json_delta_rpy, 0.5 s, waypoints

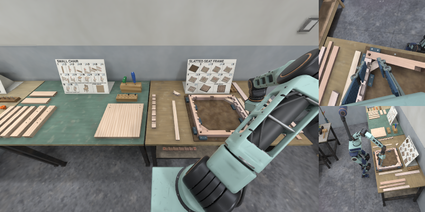R 363 -471 100, -32 -33 -89, -48 86 -15, 40. Base. Head 0 49. Camera -2 135 688, 66 0 -75, 0 -100 0

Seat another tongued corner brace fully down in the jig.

{"arm": {"position": {"x": 3.8, "y": 3.4, "z": 0.9}, "rotation": {"roll": 3.2, "pitch": -14.1, "yaw": -25.6}, "grip": 0.28}, "base": {"forward": 0.0, "left": -0.2, "turn_left": 0.0}, "head": {"pan": -0.1, "tilt": -0.1}}
